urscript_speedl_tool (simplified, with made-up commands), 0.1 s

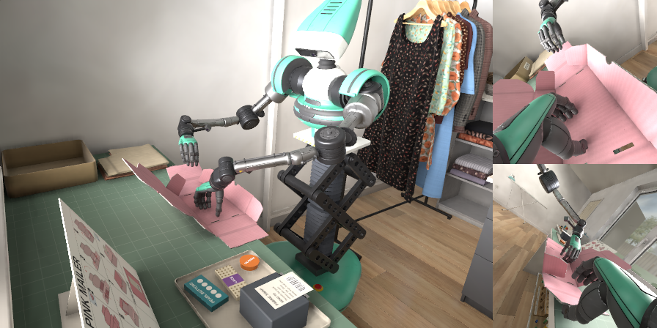R -197 606 1414, 13 86 -49, 23 -50 -83, 51, tips 15 13 125, 21 79 125, 4 79 125, -13 80 122, -27 82 109. L -98 662 1148, -1 100 -1, 59 0 -81, 50, tips 15 -15 125, 21 -80 125, 4 -80 125, -13 -80 122, -27 -82 109. Base. Camera 1440, 1 39 92, 100 -3 0

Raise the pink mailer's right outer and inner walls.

right: speedl(in_tool([0.009, 0.116, -0.037, 0.38, 0.08, -0.14]), a=5)
right: rq_move(123)
right: set_thumb([0.000, 0.000, 0.000])
right: set_index([0.000, 0.000, 0.000])
right: set_middle([0.000, 0.000, 0.000])
right: set_ring([0.000, 0.000, 0.000])
right: set_little([0.000, 0.000, 0.000])
left: speedl(in_tool([0.000, 0.000, 0.000, 0.00, 0.00, 0.00]), a=5)
left: rq_move(112)
left: set_thumb([0.000, 0.000, 0.000])
left: set_index([0.000, 0.000, 0.000])
left: set_middle([0.000, 0.000, 0.000])
left: set_ring([0.000, 0.000, 0.000])
left: set_little([0.000, 0.000, 0.000])
set_base([0.000, 0.000, 0.00])
